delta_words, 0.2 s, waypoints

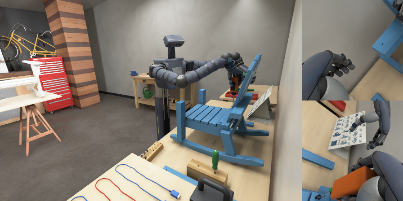R 574 250 1048, 10 99 -4, 81 -6 58, 37, tips 13 21 124, 22 71 126, 4 75 125, -13 66 121, -27 68 109. L 723 265 1160, 0 100 0, -53 0 85, 73, tips 15 -3 124, 21 -91 126, 4 -91 125, -13 -91 121, -28 -93 108. Base. Camera 664, -2 30 95, 100 7 0

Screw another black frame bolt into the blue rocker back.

R left 2 down 5 near 1 tipaway 0 close 15t503531490i499485496m501485496r501498500l500500500 L right 1 near 1 open 1t500500500i500500500m500500500r500499500l500500500 B500500500
